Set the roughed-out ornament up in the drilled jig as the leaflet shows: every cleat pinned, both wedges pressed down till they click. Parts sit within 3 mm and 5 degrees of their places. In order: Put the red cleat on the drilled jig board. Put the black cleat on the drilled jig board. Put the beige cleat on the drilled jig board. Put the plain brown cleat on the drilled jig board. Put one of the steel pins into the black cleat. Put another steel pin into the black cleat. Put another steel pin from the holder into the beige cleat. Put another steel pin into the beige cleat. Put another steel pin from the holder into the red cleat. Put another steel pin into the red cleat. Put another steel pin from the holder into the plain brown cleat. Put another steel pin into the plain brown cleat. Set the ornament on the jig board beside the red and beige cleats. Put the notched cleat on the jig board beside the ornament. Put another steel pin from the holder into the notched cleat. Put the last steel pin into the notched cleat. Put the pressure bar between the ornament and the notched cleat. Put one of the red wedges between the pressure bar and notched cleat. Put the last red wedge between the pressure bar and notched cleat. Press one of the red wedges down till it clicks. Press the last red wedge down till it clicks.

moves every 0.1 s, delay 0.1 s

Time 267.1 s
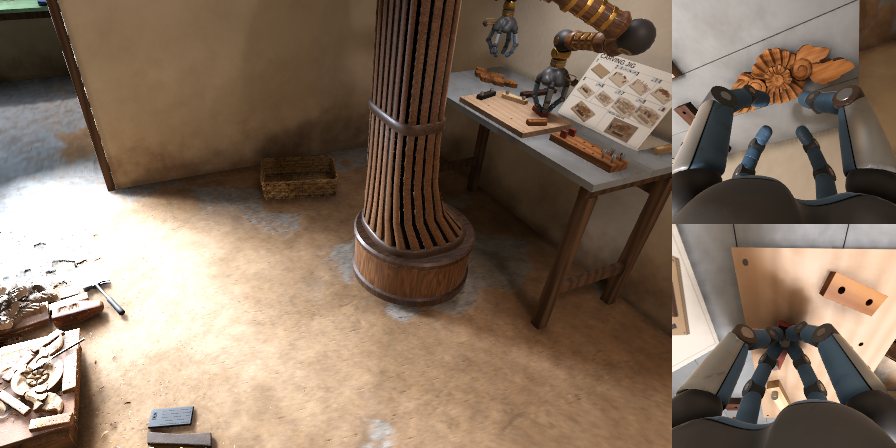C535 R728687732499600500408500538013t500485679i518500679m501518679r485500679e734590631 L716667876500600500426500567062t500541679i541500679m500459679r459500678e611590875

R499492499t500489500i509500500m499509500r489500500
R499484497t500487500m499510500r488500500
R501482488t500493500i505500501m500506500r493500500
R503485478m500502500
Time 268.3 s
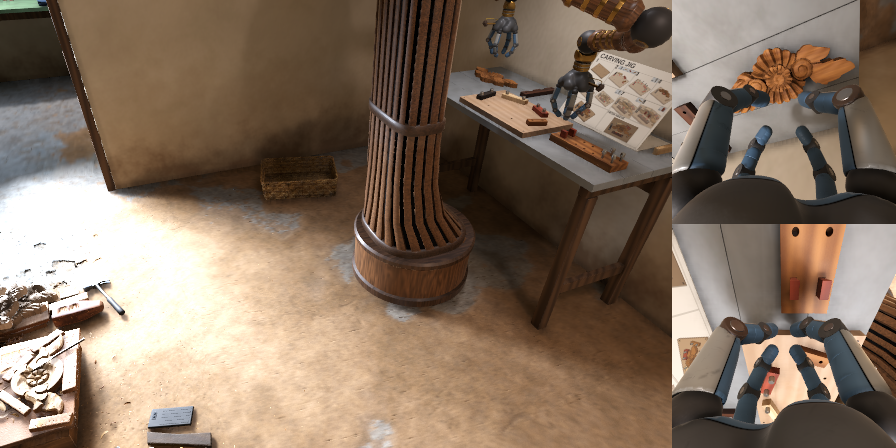C535 R735680693500600500408500538032t500474679i526500679m500526679r474500679e722574595 L716667876500600500426500567062t500541679i541500679m500459679r459500678e611590875

R508500447
R508500447
R509500447
R509499447500500499500
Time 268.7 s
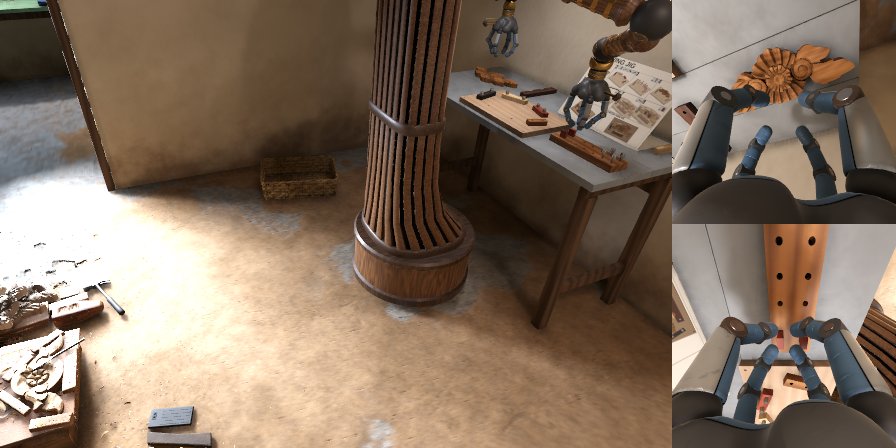C535 R738680669500600500408500538032t500474679i526500679m500526679r474500679e709566579 L716667876500600500426500567062t500541679i541500679m500459679r459500678e611590875

R508499447
R508500448
R508502451
R507503456
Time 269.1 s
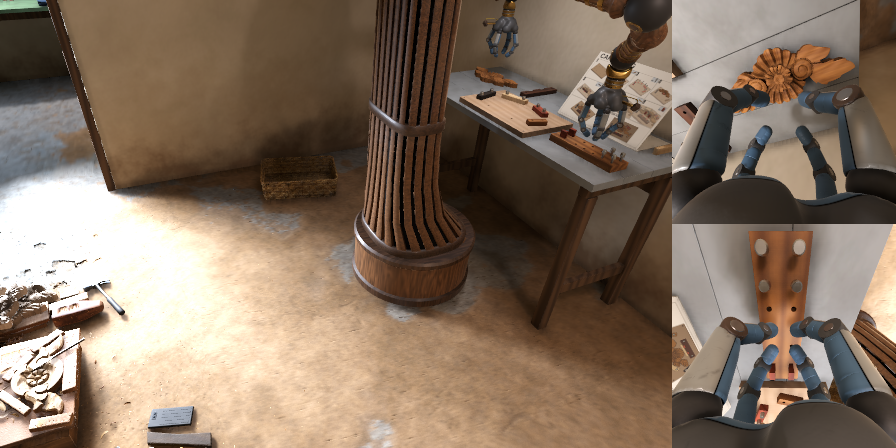C535 R743680646501600501408500538032t500474679i526500679m500526679r474500679e695557568 L716667875500600500426500567062t500541679i541500679m500459679r459500678e611590875

R505506467
R503507480
R501504491
hold
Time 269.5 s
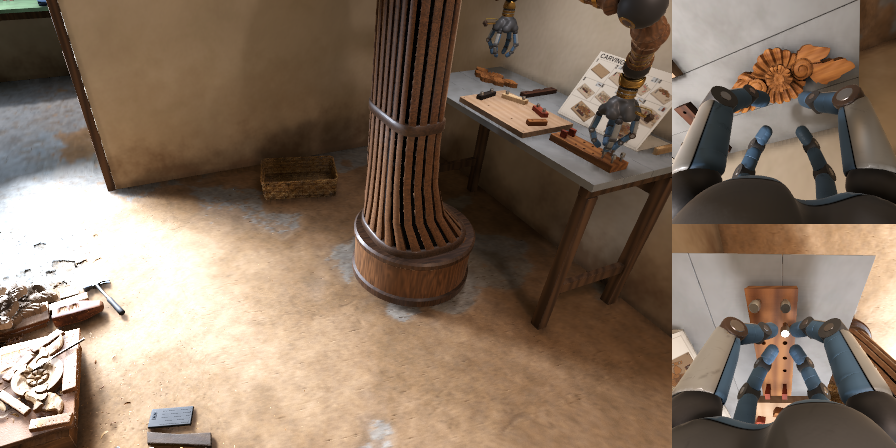C535 R745683631500600501408500538032t500474679i526500679m500526679r474500679e689555564 L716667875500600500426500567062t500541679i541500679m500459679r459500678e611590875

R499499500
hold
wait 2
R499499501
hold
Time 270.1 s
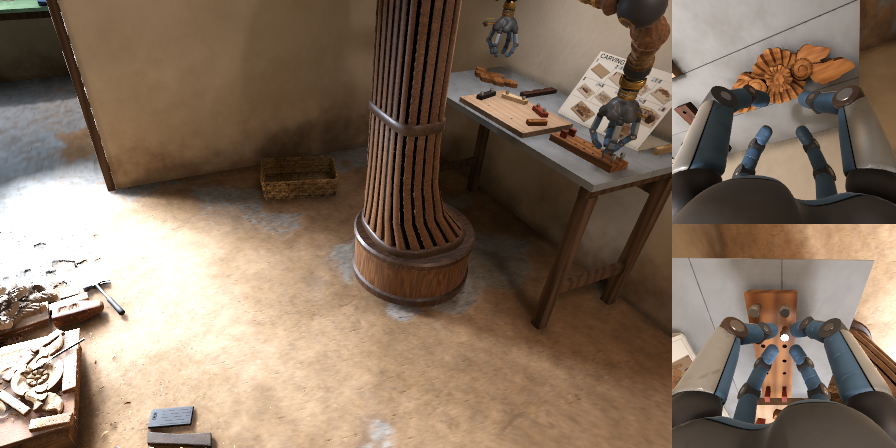C535 R746683630500600500408500538032t500474679i526500679m500526679r474500679e688555563 L716667875500600500426500567062t500541679i541500679m500459679r459500678e611590875

hold
hold
R498504500t500505500i494500500m500495500r505500500
R497510501
R498511501499500500500t500505500i494500500m500495500r505500500
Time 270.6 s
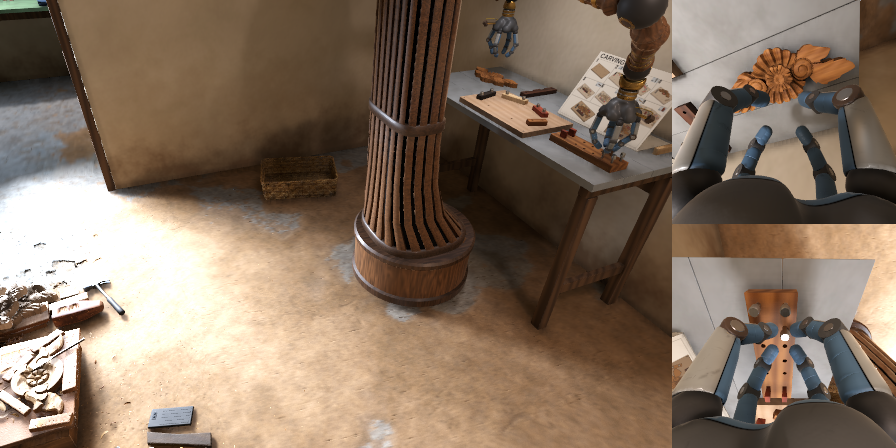C535 R745684630500600500408500538030t500475679i525500679m500525679r475500679e689555564 L716667875500600500426500567062t500541679i541500679m500459679r459500678e611590875

R499510500t500505500i494500499m500494500r505500500
R499505500t500505500i494500499m500495500r505500500
Rt500505500i494500500m500494500r505500500
R499499500t500505500i495500500m500494500r506500500
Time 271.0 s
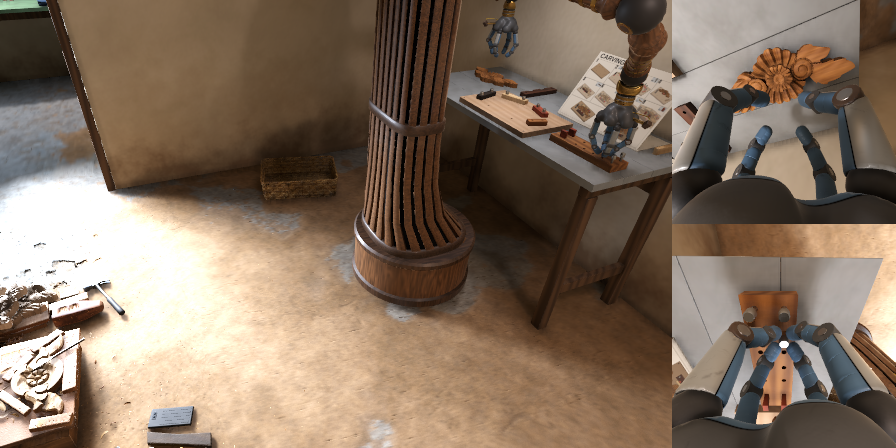C535 R745688630500600500408500538017t500482679i517500679m500519679r481500679e689559564 L716667875500600500426500567062t500541679i541500679m500459679r459500678e611590875

Rt500501500i499500500m500497500r501500500
Rt500503498i495500497m500495497r505500497
R499498500t500506496i490500494m500490494r510500494
R499490500t500507496r510500494
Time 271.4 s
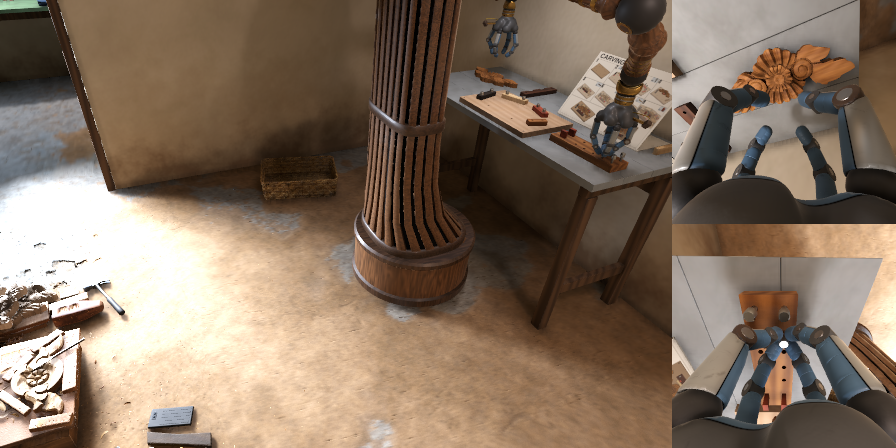C535 R745688630500600500408500538012t500484680i515500680m500516680r483500680e689558564 L716667875500600500426500567062t500541679i541500679m500459679r459500678e611590875

R499482501
R496477506
R492477514m500491495
R485481527e511492505
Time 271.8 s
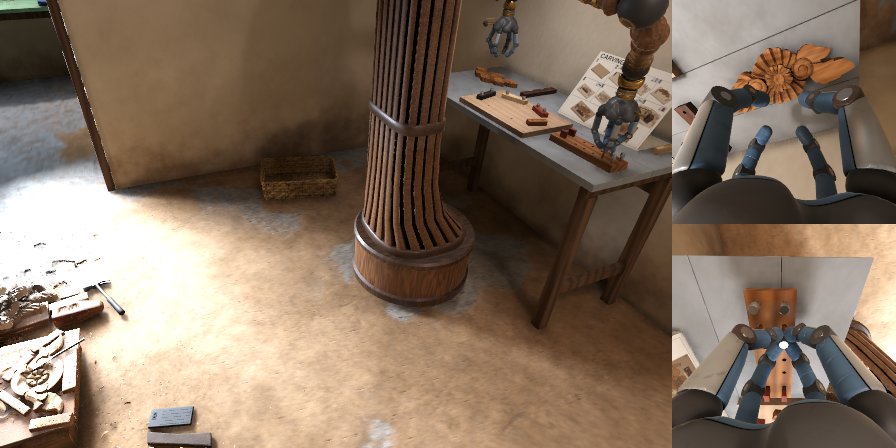C535 R745681631500600500408501538011t500485679i515500679m500515679r484500679e689554564 L716667875500600500426500567062t500541679i541500679m500459679r459500678e611590875

R479487540
R476492547
R476494548
R475494548
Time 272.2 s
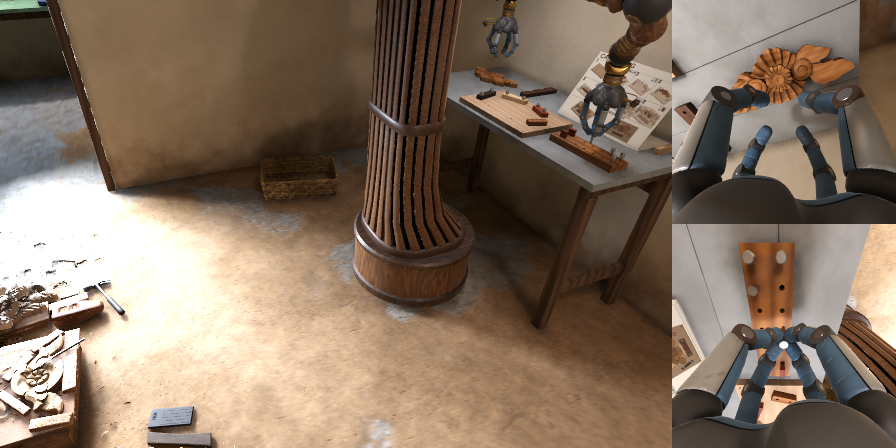C535 R737675648501600499408501538011t500485679i515500679m500515679r484500679e694554567 L716667875500600500426500567062t500541679i541500679m500459679r459500678e611590875

R475495548
R475495547
R475495548
R476495548501499501500
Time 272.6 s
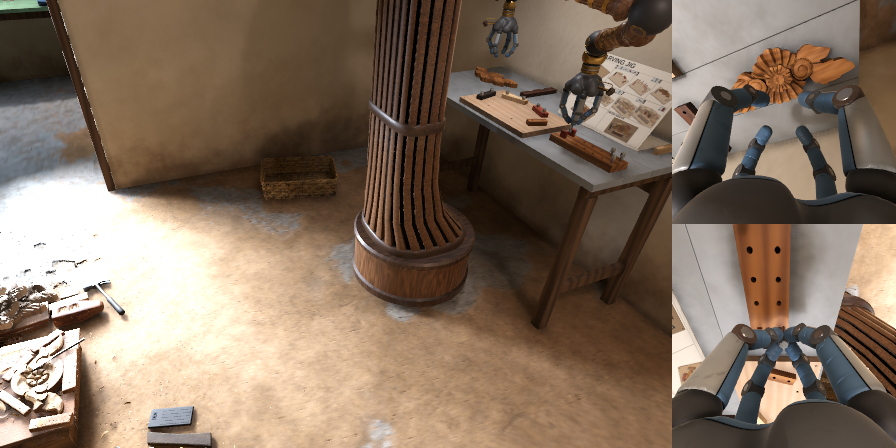C535 R726673669501600499408501538011t500485679i515500679m500515679r484500679e705562575 L716667875500600500426500567062t500541679i541500679m500459679r459500678e611590875

R476495548
R475495547
R475496547
R477501544
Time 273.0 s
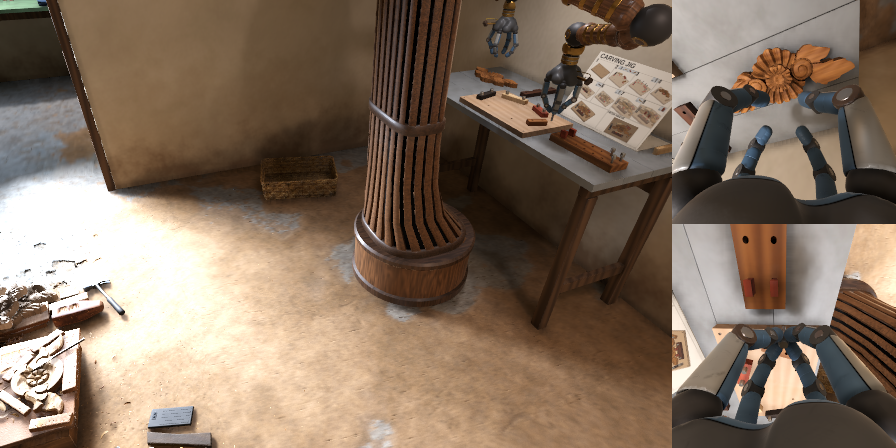C535 R715671691500600500407500538011t500485679i515500679m500515679r484500679e718573590 L716667876500600500426500567062t500541679i541500679m500459679r459500678e611590875

R480507538
R486511525
R493513513
R496509504r508500496
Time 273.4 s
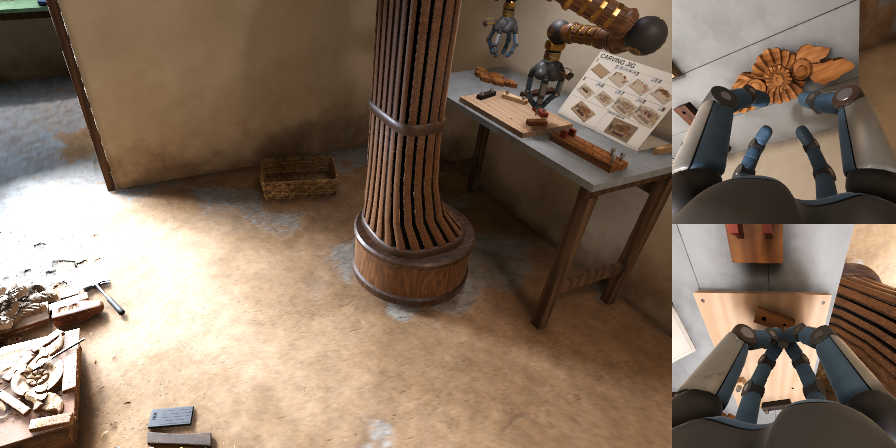C535 R707674707500600499407500538011t500485679i515500679m500515679r484500679e726584607 L716667876500600500426500567062t500541679i541500679m500459679r459500678e611590875

hold
hold
hold
hold
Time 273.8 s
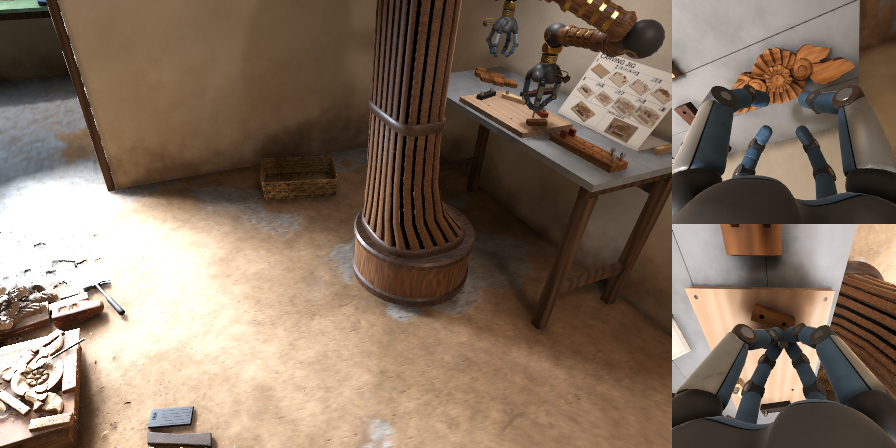C535 R706676708500600500407500538011t500485679i514500679m500515679r484500679e726585608 L716667876500600500426500567062t500541679i541500679m500459679r459500678e611590875

hold
R500500499
R500500498
hold
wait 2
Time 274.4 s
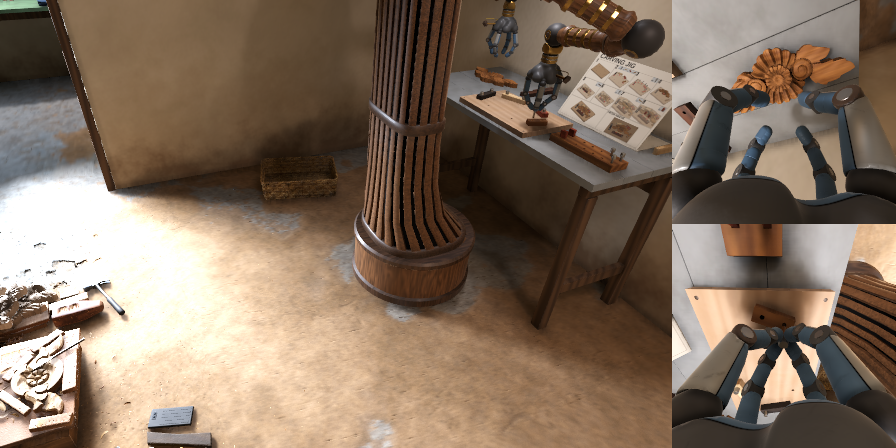C535 R707676708500600500407500538011t500485679i514500679m500515679r484500679e726585608 L716667876500600500426500567062t500541679i541500679m500459679r459500678e611590875

R499506499
R499512499
R499515499
R500517499
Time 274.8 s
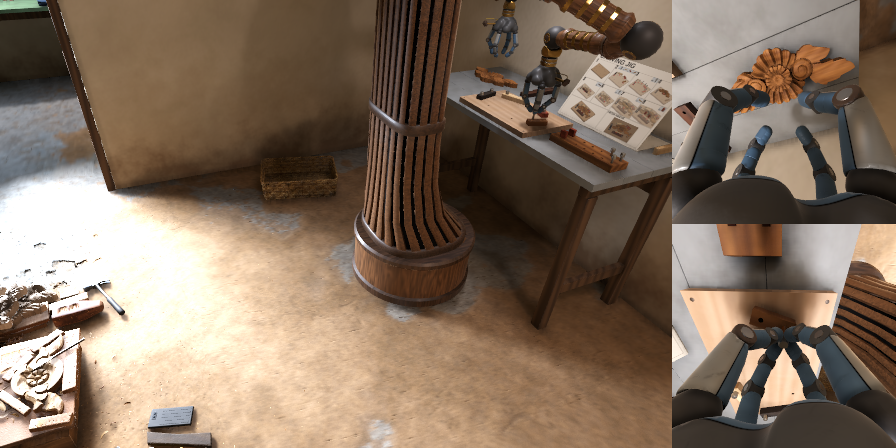C535 R707680708500600500407500538011t500485679i514500679m500515679r484500679e725587608 L716667876500600500426500567062t500541679i541500679m500459679r459500678e611590875

R500517499
R499515499
R499509499
hold
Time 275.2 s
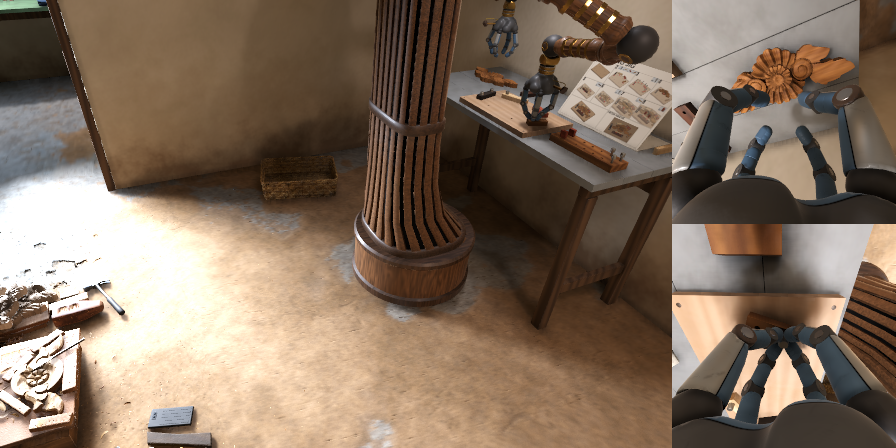C535 R707687708499600500407500538011t500485679i514499679m500515679r484500679e724590609 L716667876500600500426500567062t500541679i541500679m500459679r459500678e611590875

hold
Rt500504497i493500496m500493496r506500497
R500501499t500501499i498500499m500498499r502500499
Rt500499500i501500500m500501500r499500500
Rt500499500i501500500r498500500
R499501499t500498500i502500500m500502500r498500500
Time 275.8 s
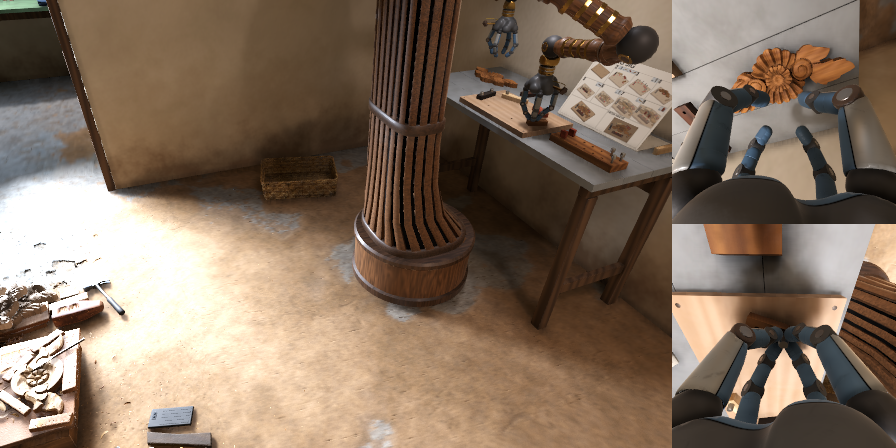C535 R707687708500600500407500538013t500484679i515499679m500516679r483500679e724590609 L716667876500600500426500567062t500541679i541500679m500459679r459500678e611590875

R499500499t500497500i503500500m500503500r497500500
R499492499t500494500i507500500m500507500r494500500
R500484498t500490500i511500500m500511500r490500500e501496498
R504483491t500493500i508501500m500508500r493500500
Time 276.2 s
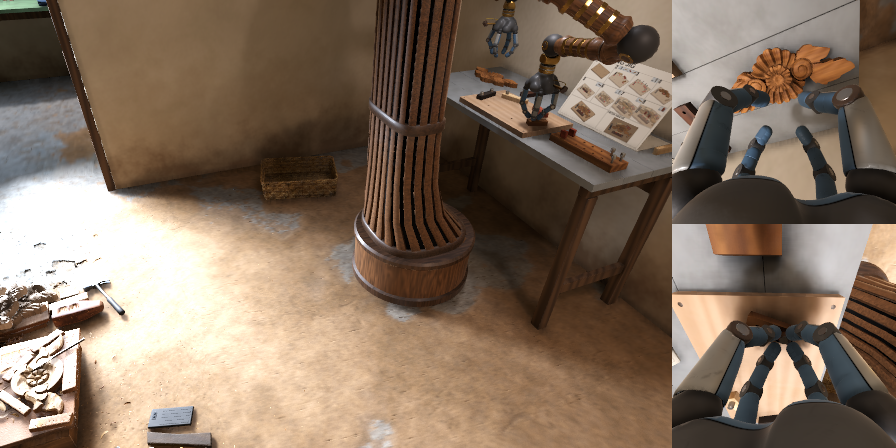C535 R707685708500600500407500538021t500479679i519499679m500520679r479500679e724589609 L716667876500600500426500567062t500541679i541500679m500459679r459500678e611590875

R510486482m500504500r497500500
R519490471
R525495461500501500500
R527498456t500501500
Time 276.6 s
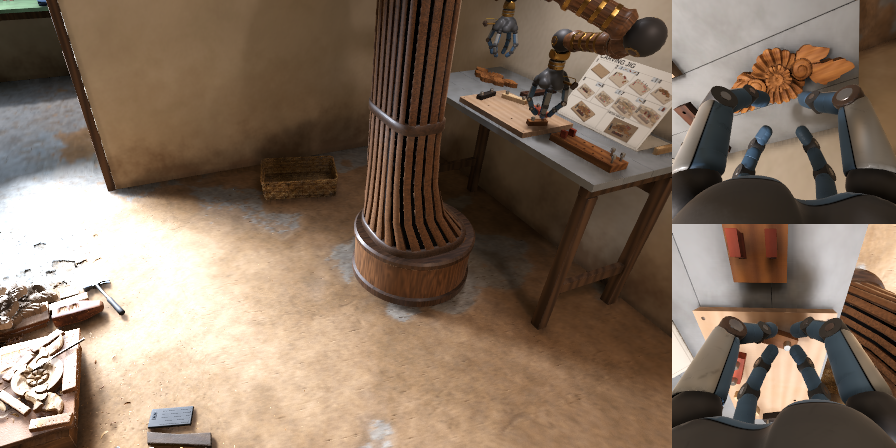C535 R713680698500600500407500538033t500474679i526500679m500526679r474500679e722583600 L716667876500600500426500567062t500541679i541500679m500459679r459500678e611590875

R528500456
R528500456
R528500456
R528500456
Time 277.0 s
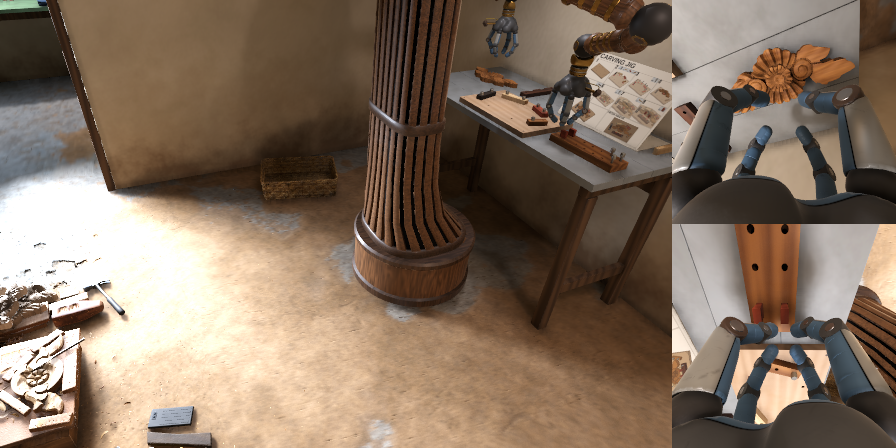C535 R726680679500600500408500538032t500475679i526500679m500526679r474500678e714570585 L716667876500600500426500567062t500541679i541500679m500459679r459500678e611590875

R528500456
R528499456
R528499456
R528500456
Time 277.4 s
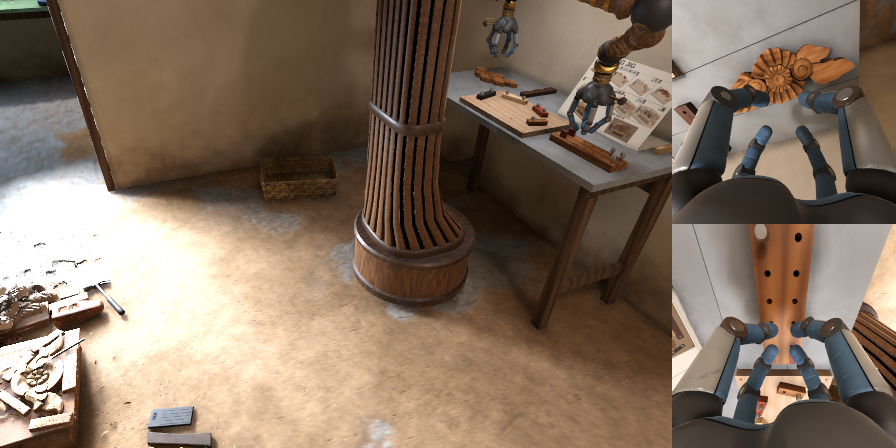C535 R739680659500600500408500538032t500475679i526500679m500526679r474500678e706560575 L716667876500600500426500567062t500541679i541500679m500459679r459500678e611590875

R528500457
R526501460
R523503464499500499500
R517505473
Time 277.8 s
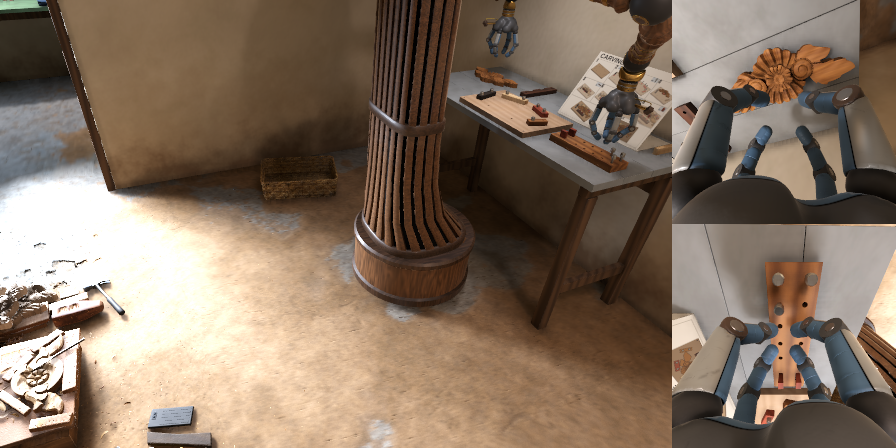C535 R751681641499600500408499538032t500475679i526500679m500526679r474500678e700554570 L716667875500600500426500567062t500541679i541500679m500459679r459500678e611590875

R510507483
R504505493
hold
hold
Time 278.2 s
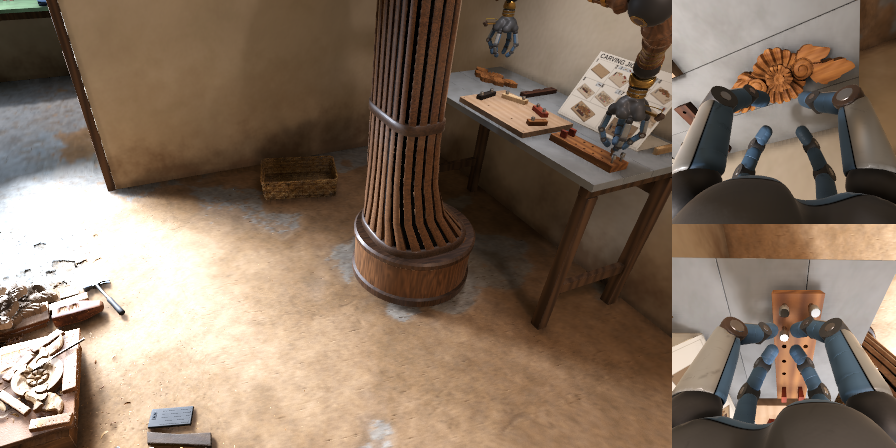C535 R756683634500600500408500538032t500475679i526500679m500526679r474500678e698554569 L716667875500600500426500567062t500541679i541500679m500459679r459500678e611590875

hold
hold
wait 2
R498499501
hold
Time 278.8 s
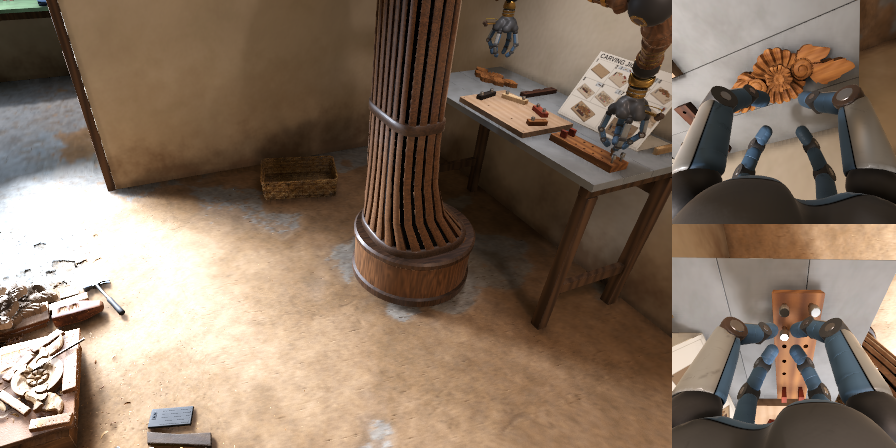C535 R756683634500600499408500538032t500475679i526500679m500526679r474500678e698554569 L716667875500600500426500567062t500541679i541500679m500459679r459500678e611590875

R499499500
hold
hold
R499504500t500505500i495500500m500495500r504500500
R499509500501500500500
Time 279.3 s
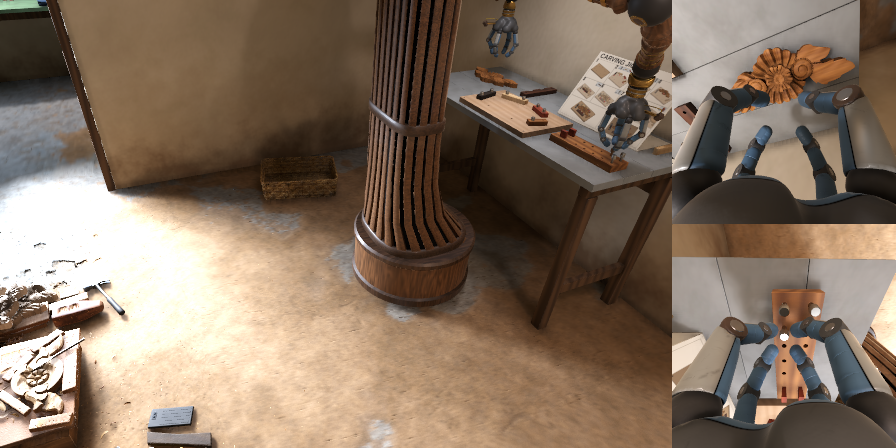C535 R756683634500600499408500538032t500475679i526500679m500526679r475500678e698554569 L716667875500600500426500567062t500541679i541500679m500459679r459500678e611590875

R499511500t500505500i495500500m500495500r504500500
R499510500t500505500i495500500m500495500r505500500
R499505500t500505500i495500500m500495500
Rt500505500i495500500m500495500r505500500
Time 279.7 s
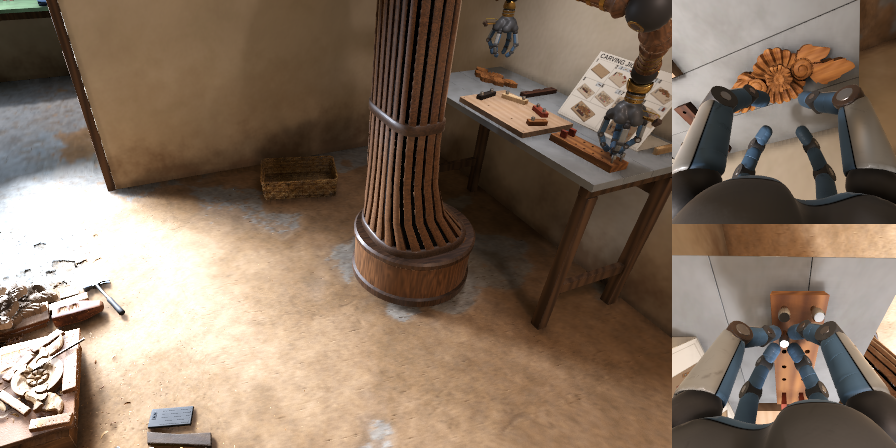C535 R755688635500600500408500538019t500482679i520500679m500520679r480500679e698558569 L716667875500600500426500567062t500541679i541500679m500459679r459500678e611590875

R499499500t500505500i494500500m500495500r505500500
Rt500505500i494500500m500494500r505500500
Rt500499500i497500500m500499500r505500500
R499498500t500503498i495500497m500494497r504500498
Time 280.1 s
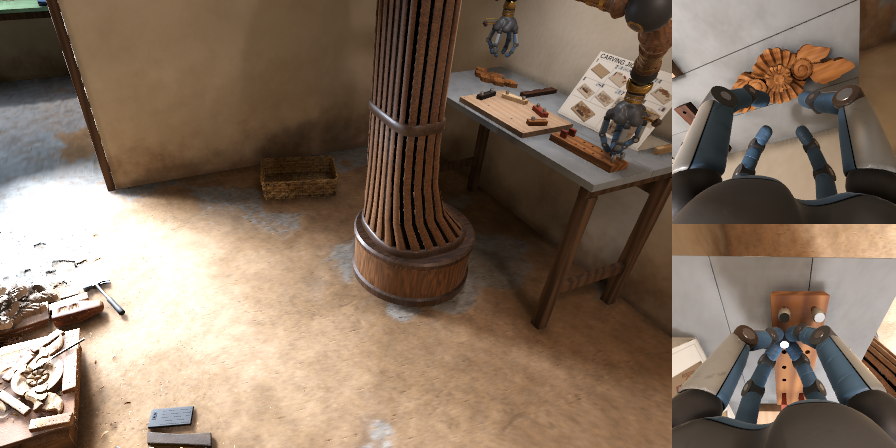C535 R755688635500600500408500538012t500485680i516500680m500517681r483500680e698558570 L716667875500600500426500567062t500541679i541500679m500459679r459500678e611590875

R499491500t500507496i491500494m500490494r509500495
R499483501t500508496i490500494m500489494r509501494
R497476504
R493473510
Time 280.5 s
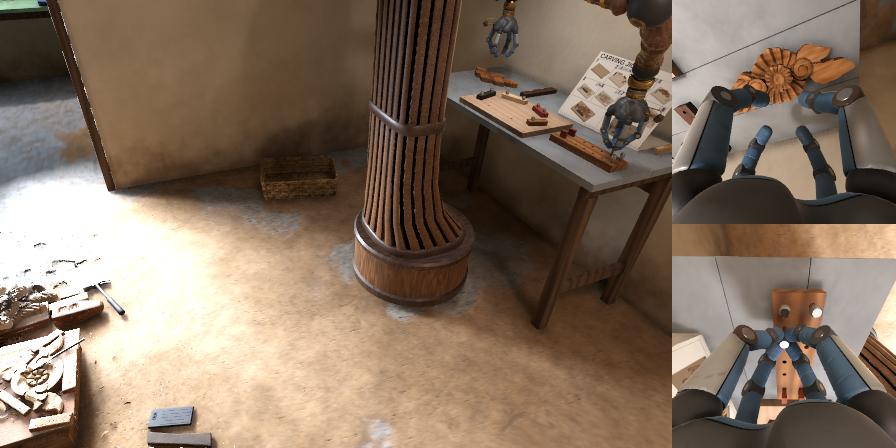C535 R755683635500600500408500538011t500486679i515500679m500516680r484500679e698556569 L716667875500600500426500567062t500541679i541500679m500459679r459500678e611590875

R487477523
R480484536e514496509
R477491544
R477496546
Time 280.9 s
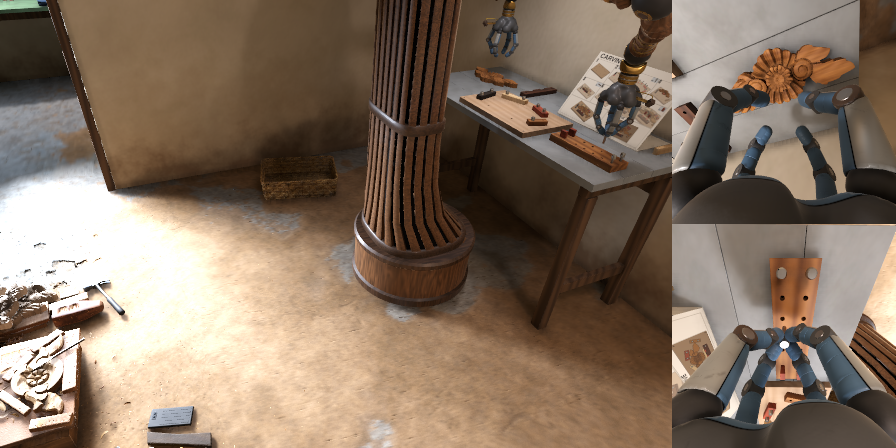C535 R749674647501600500408500538011t500486679i515500679m500516680r484500679e700551570 L716667875500600500426500567062t500541679i541500679m500459679r459500678e611590875

R476498546
R475497546
R475497546
R475498546
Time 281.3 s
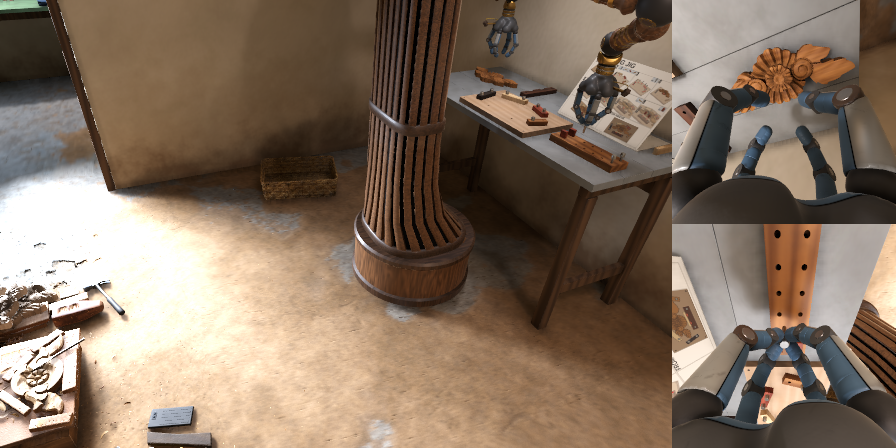C535 R737673670500600500408500538011t500486679i515500679m500516680r484500679e711558579 L716667875500600500426500567062t500541679i541500679m500459679r459500678e611590875

R476498546
R476498546
R476498545
R476498544
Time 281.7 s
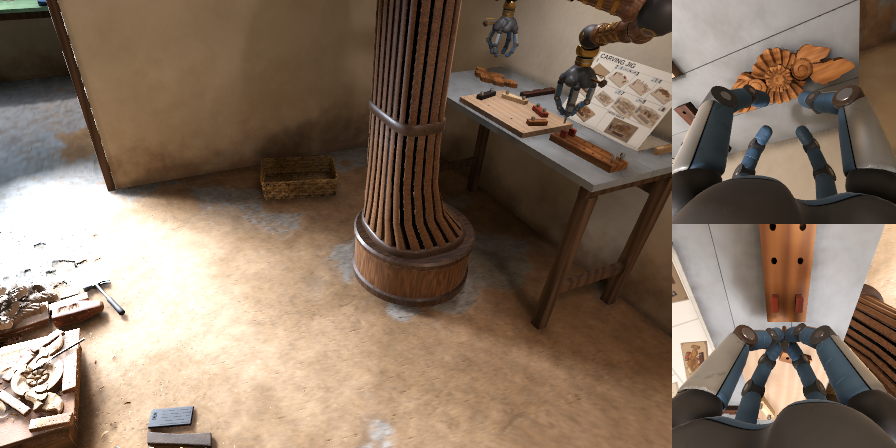C535 R728672688500600500408500538011t500486679i515500679m500516680r484500679e719565589 L716667876500600500426500567062t500541679i541500679m500459679r459500678e611590875

R477501542
R479504538
R485508526
R492510514501500500500
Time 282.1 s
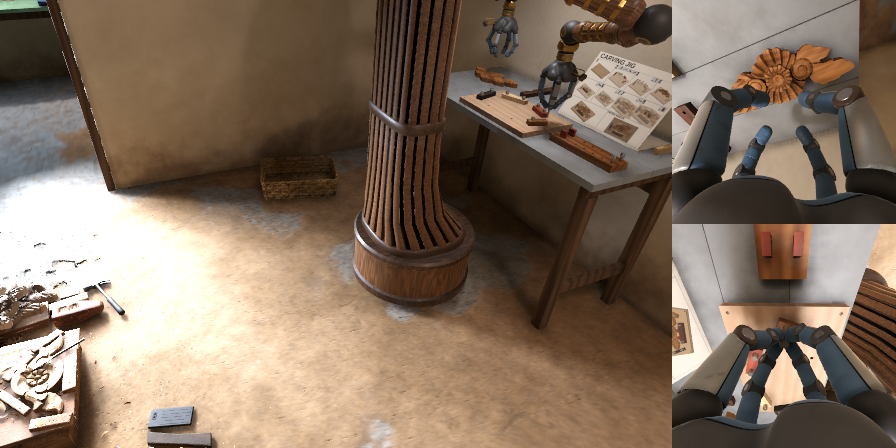C535 R719674706500600500408500538011t500486679i515500679m500516680r484500679e728575605 L716667876500600500426500567062t500541679i541500679m500459679r459500678e611590875

R496507505
hold
R499499499
hold
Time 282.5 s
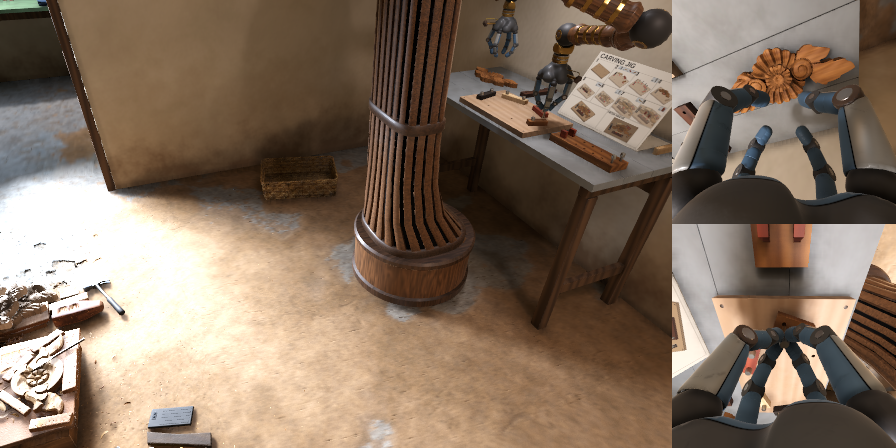C535 R718676709500600500408500538011t500486679i515500679m500516680r484500679e729578609 L716667876500600500426500567062t500541679i541500679m500459679r459500678e611590875

R499500499
R500506499
R500511498
R500515498
R500517498
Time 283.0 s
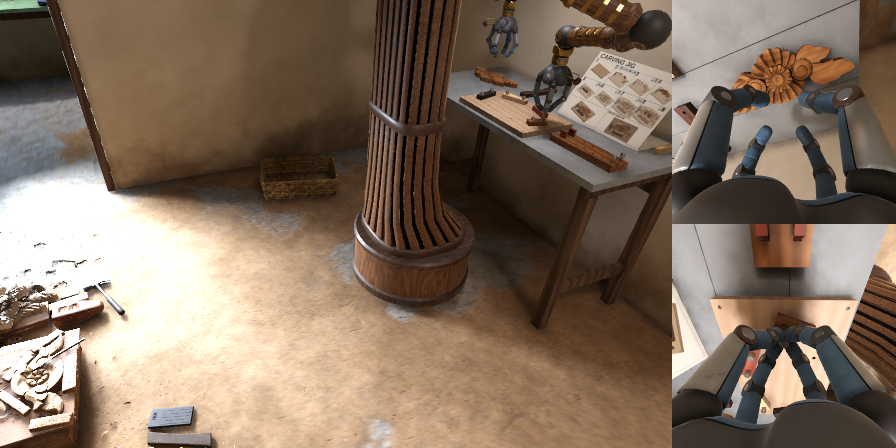C535 R718679709500600501408500538011t500486679i515500679m500516680r484500679e729580609 L716667876500600500426500567062t500541679i541500679m500459679r459500678e611590875

R499517499t500506497i491500495m500490494r508499495
R499515499
R499509499
hold
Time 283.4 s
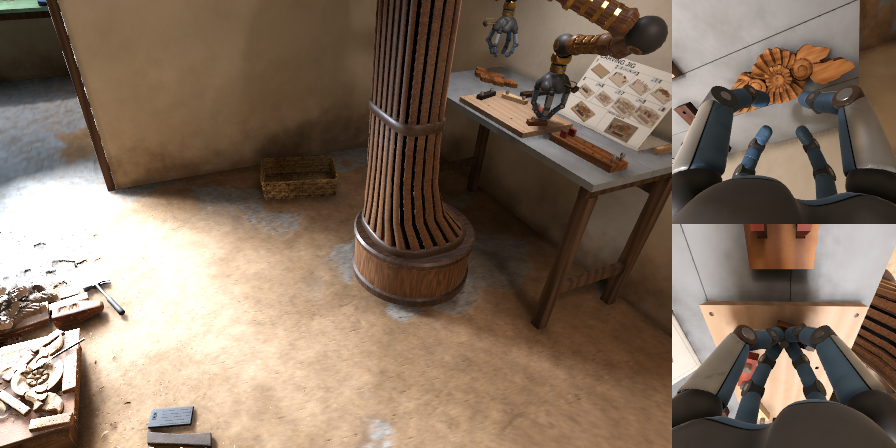C535 R718687709500600501408500538011t500486679i515500679m500516679r484499679e727584609 L716667876500600500426500567062t500541679i541500679m500459679r459500678e611590875

hold
hold
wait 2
R500499498
hold
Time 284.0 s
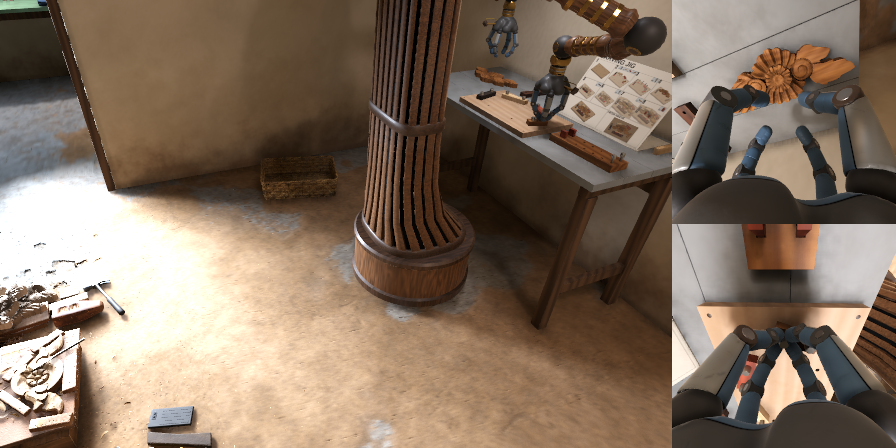C535 R718687708500600501408500538011t500486679i515500679m500516679r484499679e727584609 L716667876500600500426500567062t500541679i541500679m500459679r459500678e611590875

hold
hold
Lt500503501i505500502m500496501r494500502
Lt500520505i522500505m500480505r473500506
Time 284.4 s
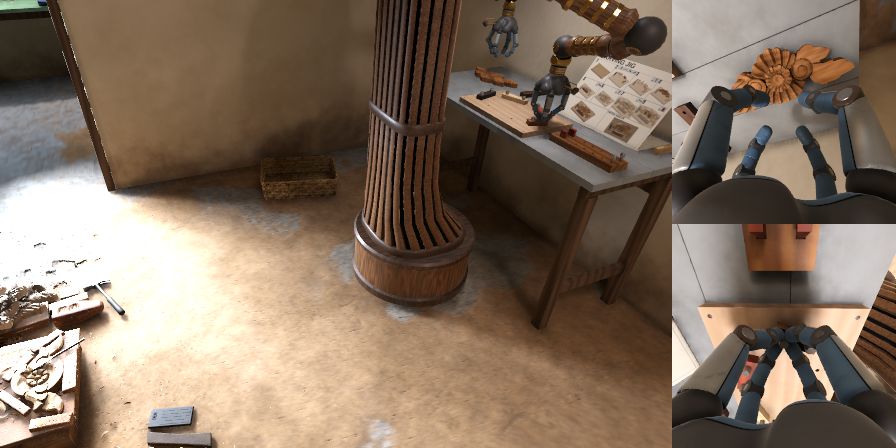C535 R718687708500600501408500538011t500486679i515500679m500516679r484499678e727584609 L716667876500600500426500567062t500541679i541500679m500459679r459500678e611590875

Lt500540505i560500503m500457505r441500503
Lt500554501i583500488m500446501r413500485
Lt500548495i572500481m500450495
Rm501490495r508501496
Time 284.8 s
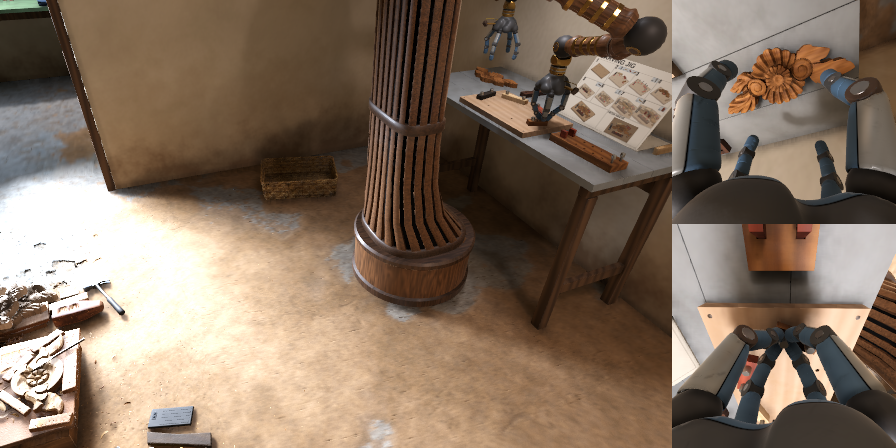C535 R718687708500600501408500538011t500486679i515500679m500516679r484499678e727584609 L716667876500600500426500567157t500589684i609500680m500413684r388500679e611590875

Li518500489m500485496r484500489
Lt500505498i515500489r486500489
Lt500502499
Rt500505497i493499496m501492496r507500497 Lt500497500m500501500
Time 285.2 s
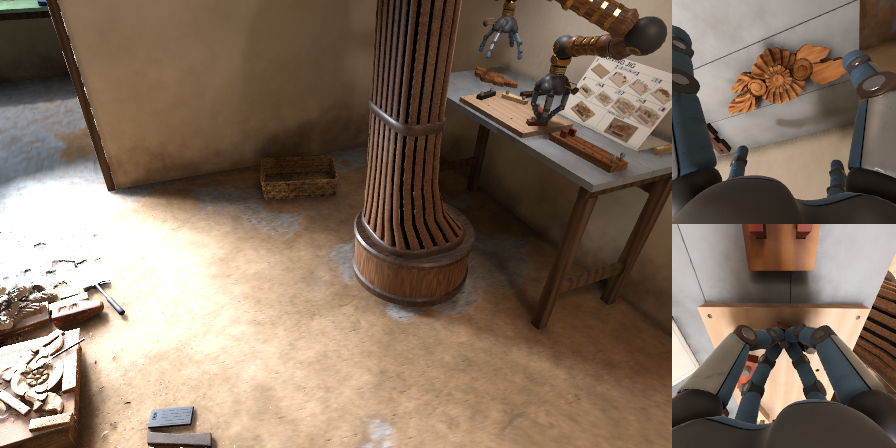C535 R718687708500600501408500538011t500486679i515500679m500516679r484500679e727584609 L716667876500600500426500567195t500610679i641500662m500391679r359500661e611590875

R499501499t500502499i497500499m500496499r503500499 L498501499500496500500t500487500m500507500
Rt500499500i501500500m500501500r499500500 L497505499500491500500t500486501m500511500
R500501499t500499500 L496509499500484500500t500490500m500511500
Rt500498500i502500500m500502500r498500500 L495513499500478500500t500494500m500510500
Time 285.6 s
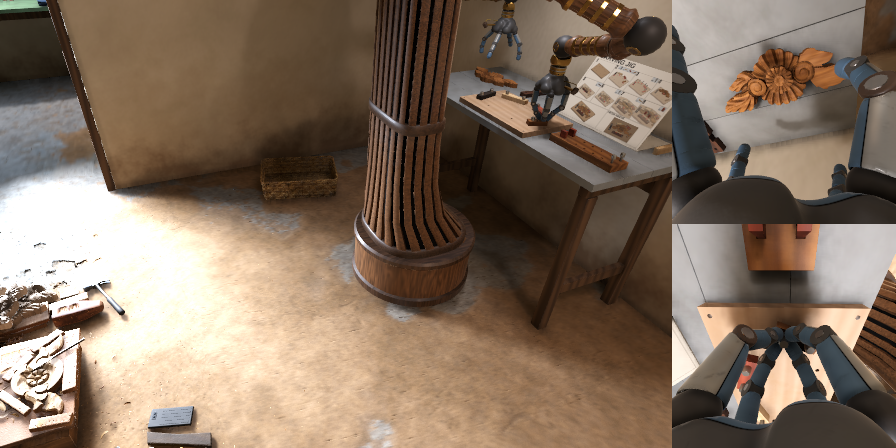C535 R718687708500600501408500538012t500485679i516500679m500517679r483499679e727584609 L715669876500600500420500560177t500597679i646500658m500400679r355500658e611591874

Rt500497500i503500500m500503500r498500500 L494516498500475500500t500496500m500510500
Rt500494500i506500500m500505500r495500500 L493517498501474500500t500496500m500510500e498515492
R499493499t500488500i511500500m500511500r491500500 L493517498501474500500t500494500m500510500e498514492
R499482499t500488500i512500500m500512500r490501500 L494516499500474500500t500493500m500511500
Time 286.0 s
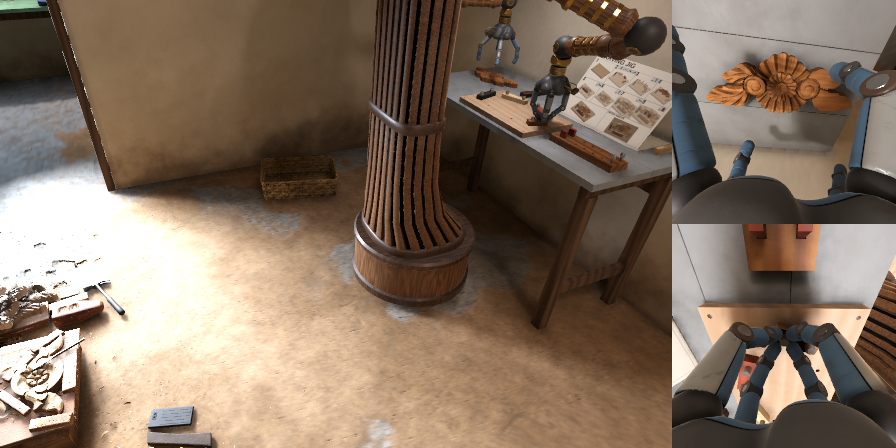C535 R718687708500600501408500538019t500481679i519500679m500520679r480499679e727584609 L713676875500600500403500524159t500591679i646500658m500412679r355500658e608598871

R502471492t500494500i506500500m500505500r495501500 L494516498500473500500t500492500m500511500
R505464483t500500501i501500500r499500500 L493516498500473500500t500493500m500510500
R511469470t500502500m500498500r501500500 L493516498501475500500t500493500m500504500
R516479458499500500500 L494516499501477500500t500493500m500503500e499514490
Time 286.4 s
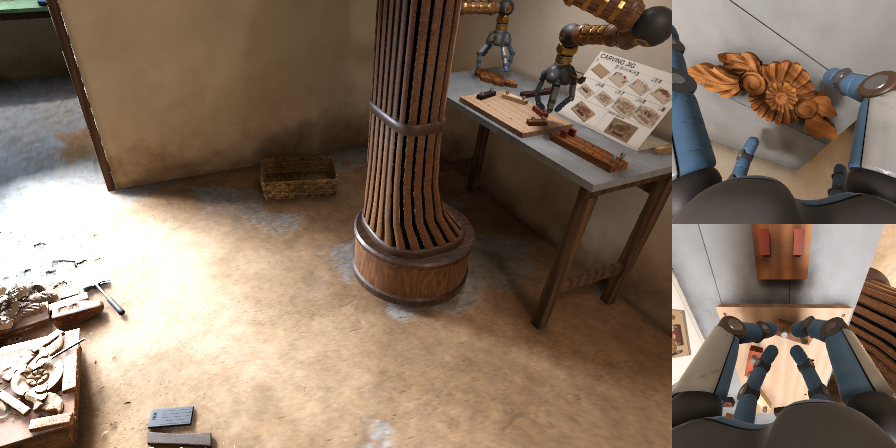C535 R720674703501600501408500538035t500473679i527500679m500527679r473500679e727576604 L710684875500600500402500482138t500582679i646500658m500424679r355500658e606607866

R519488451 L496514498500483500500t500501500m500501500e500510492
R520492449 L497512499500489500500t500501500i498500502m500507500r503500502e501508494
R520494451 L498507499501494500500t500500499i500500499m500501500r499500500e502505496
R518495455 Lt500495500e502501499
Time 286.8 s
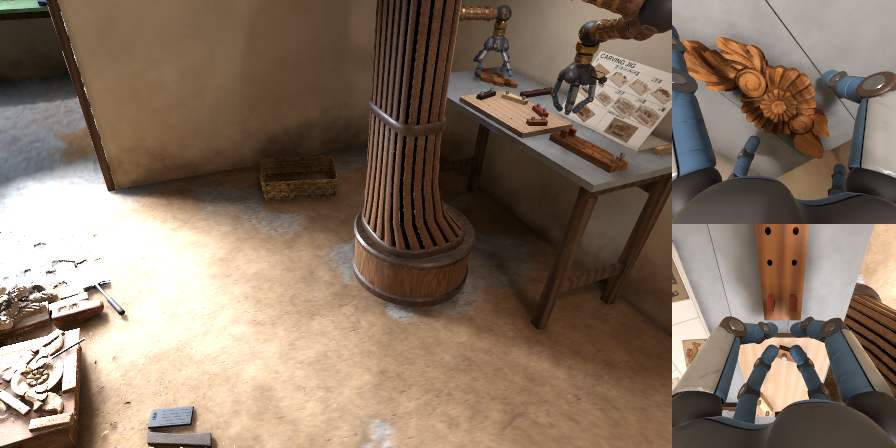C535 R729669682500600500408500538033t500474679i526500678m500526679r474500679e718563587 L709691875500600500409499459132t500580679i645500658m500428679r356500659e605612862

R514495464 Lt500495500
R509497475 Lt500498500i503500498m500502499r501500501
R505498487 Lt500498500i503500497m500499500r501500500
Li505500496m500499500
